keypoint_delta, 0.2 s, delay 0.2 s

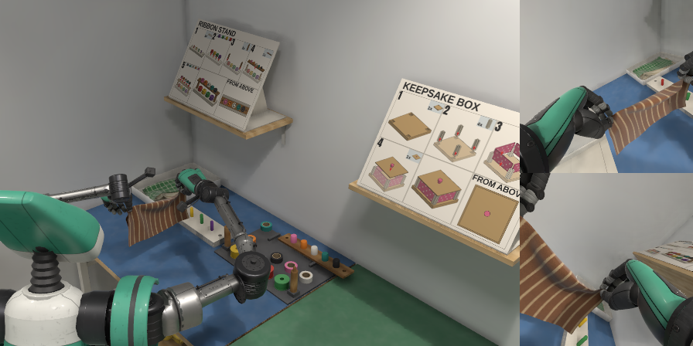R -248 941 1642, -30 74 61, -51 -66 55, 0, tips 15 44 123, 20 56 126, 3 54 124, -13 50 122, -28 52 109. L -399 934 1510, 14 94 32, 59 18 -79, 0, tips 17 -43 122, 21 -57 125, 4 -54 124, -13 -51 122, -27 -53 109. Base. Camera 1165, 0 47 88, 100 -1 0

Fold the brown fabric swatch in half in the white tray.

R517500504501501501501501501t502513495i499488495m501497499r500500500l500500500 L517500505t500488495i500510496m500504498r500500500l500500500
